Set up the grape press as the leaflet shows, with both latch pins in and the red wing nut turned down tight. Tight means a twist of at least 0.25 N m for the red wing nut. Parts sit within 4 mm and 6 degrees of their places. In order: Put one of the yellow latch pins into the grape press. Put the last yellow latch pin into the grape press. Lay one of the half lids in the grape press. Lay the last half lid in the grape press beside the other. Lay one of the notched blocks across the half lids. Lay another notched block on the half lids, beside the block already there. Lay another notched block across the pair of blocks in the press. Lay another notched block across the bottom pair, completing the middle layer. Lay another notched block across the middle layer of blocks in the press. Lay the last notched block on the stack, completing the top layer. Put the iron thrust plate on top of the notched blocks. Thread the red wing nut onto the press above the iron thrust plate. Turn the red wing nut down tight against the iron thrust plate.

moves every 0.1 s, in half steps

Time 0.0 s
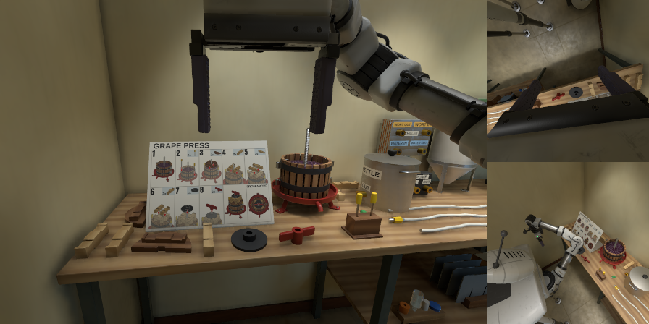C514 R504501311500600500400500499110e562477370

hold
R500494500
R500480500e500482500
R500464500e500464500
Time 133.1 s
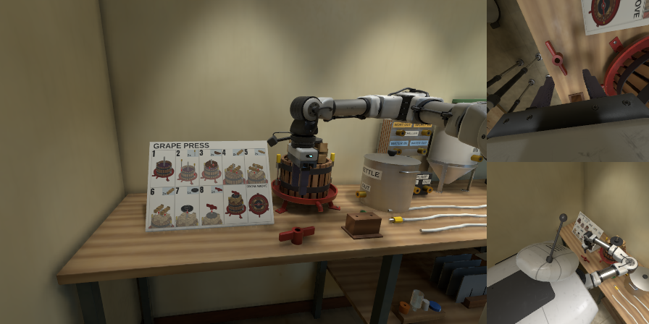C514 R543559403500600501488499599056e629497428

R499596462500464500500
R499572474500474500500
R500542484500484500500
R500518493
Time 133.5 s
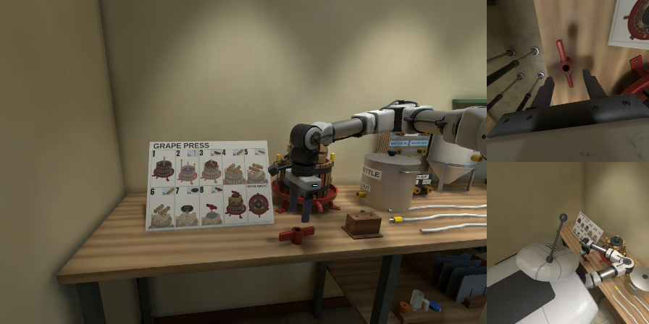C514 R543574397500600501468499595056e626504429

hold
hold
hold
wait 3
R502500501
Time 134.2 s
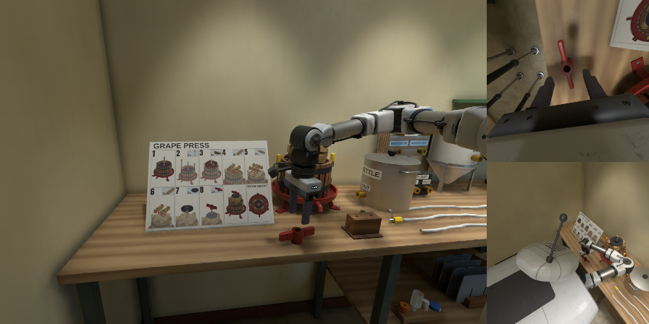C514 R543575397500600501468499595056e626504429

hold
hold
R499500502
hold
hold
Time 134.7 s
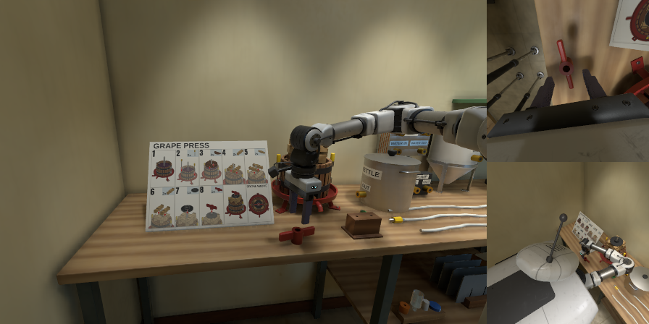C514 R543575397500600501468499595056e626504429

R499518497
R499536497497500501500
R499550497
R499552497e498534499
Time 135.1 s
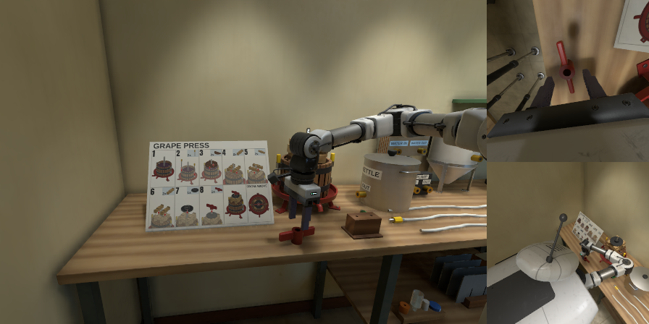C514 R543581397500600500468500595056e626507429

R499548497e498532499
R500538500
R500522500
R500508500
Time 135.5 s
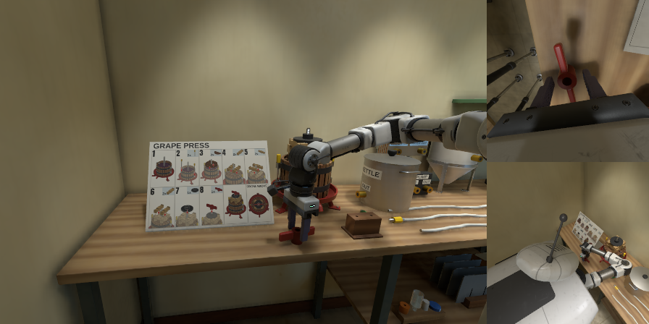C514 R543589397500600500468500595056e625512428

hold
R500500500
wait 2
R500500500500500500460
R500500500500500500460
R500500500500500500460
hold
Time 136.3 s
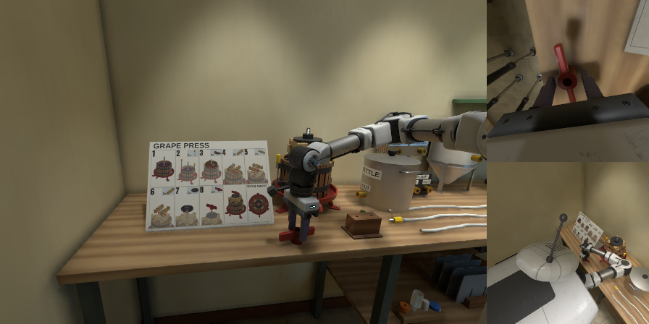C514 R543589397500600500468500595042e625512428

R500500500500500500460
R500500500500500500490
R500500500500500500490
R500500500500500500490
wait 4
R500480500
R501458503
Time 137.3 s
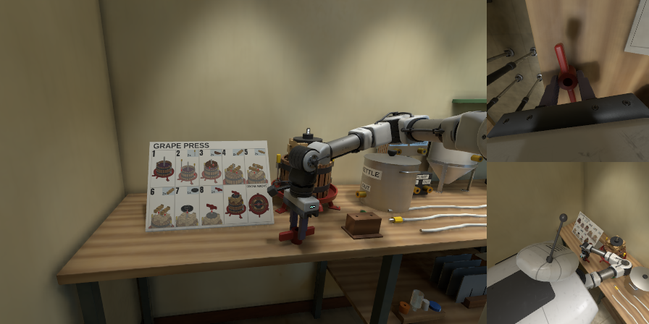C514 R543589397500600500468500595034e625512428

R507430511
R515410523500502500500
R523396539500506500500
R529392550500506500500
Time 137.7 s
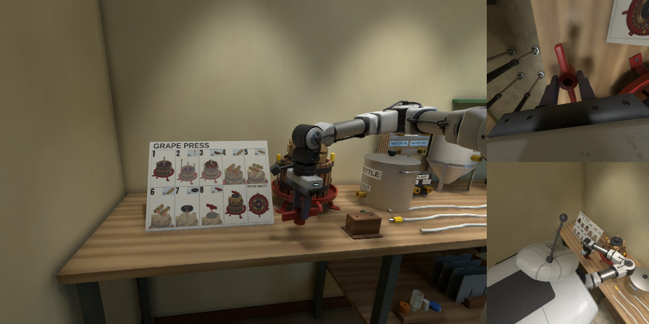C514 R545572401500600499470501595034e631503428

R533390554500506500500e554448488
R535390555501506498500e552454487
R534390557501508498500e544452484
R533390559500508500500
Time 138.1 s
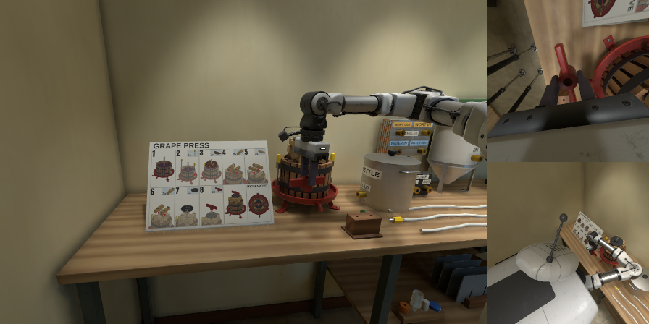C514 R551552411500600500473500596034e641493425

R531392562500506500500
R528396567501506498500
R524400574501506498500
R522404580502508501500
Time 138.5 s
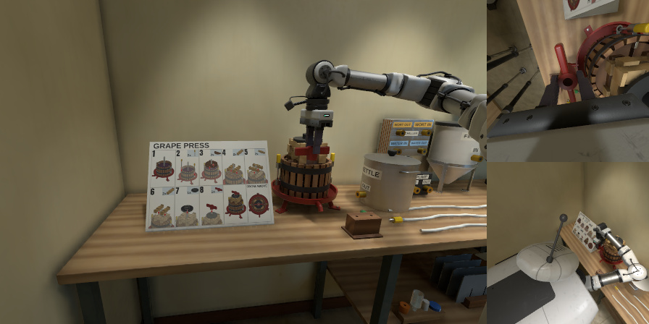C514 R557531423500600499478501597034e647483422

R518410587502506501500
R515414592500506500500
R512420598501506498500
R512428602501508498500
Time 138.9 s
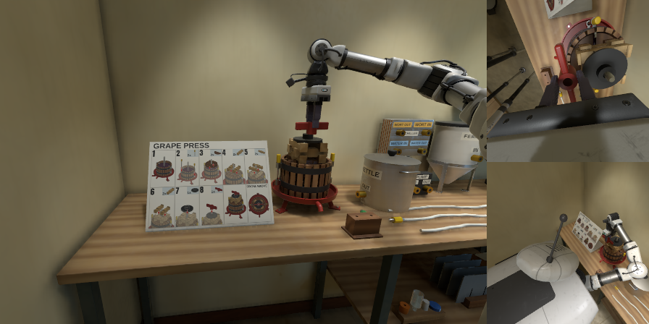C514 R561511444500600499483501598034e645477421

R514450599502508501500
R516472591502508501500
R516500567
R512516542501504498500
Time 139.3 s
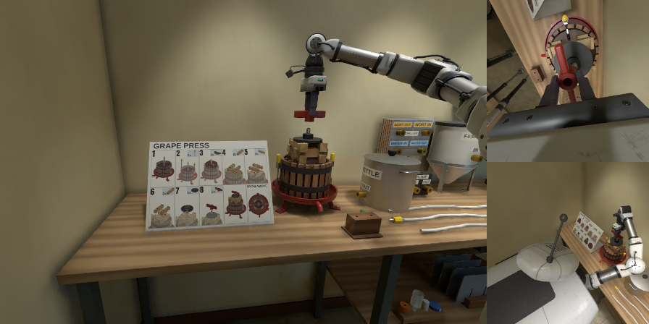C514 R564505461500600499487501599034e640474421

R505516519
R501506505
hold
hold
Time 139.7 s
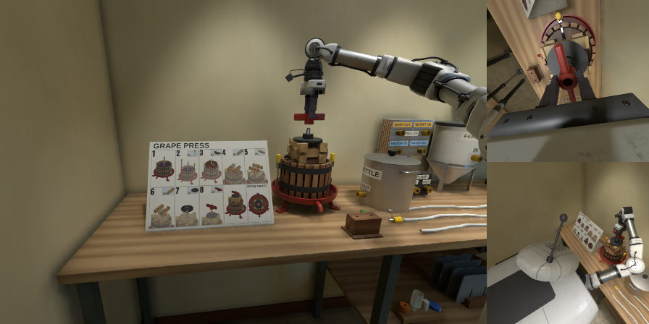C514 R565507464500600500488500599034e640475422

hold
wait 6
R500502500
R500506500499500502500
R500510500
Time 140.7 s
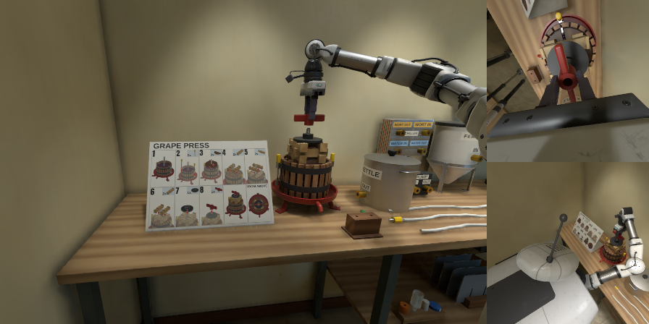C514 R565509464500600499488501599034e640476422

R500510500
R500512500
R500512500
R500510500
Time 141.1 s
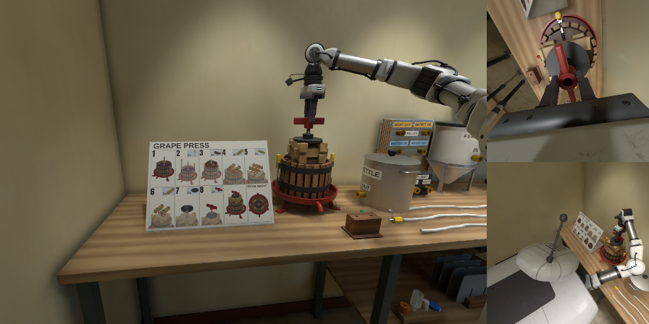C514 R565511464500600499488501599034e641477422

R500508500
R500506500
R501502498500508500500
R501500498500546500500
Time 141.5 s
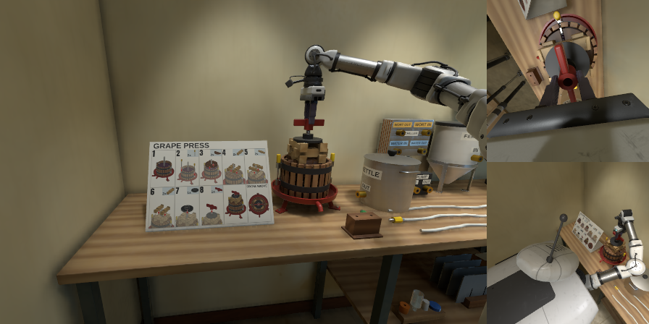C514 R565512464500600499490501600034e641478422

R501500498500590500500
R501500498500614500500
R501500498500620500500
R501500498500622500500e504484493
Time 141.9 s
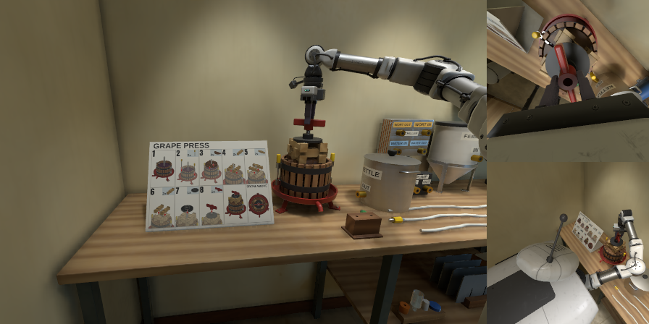C514 R565513464500600500564500577034e642474421

R501500498500622500500
R501500498500622500500
R501500498500614500500
R501500498500574500500
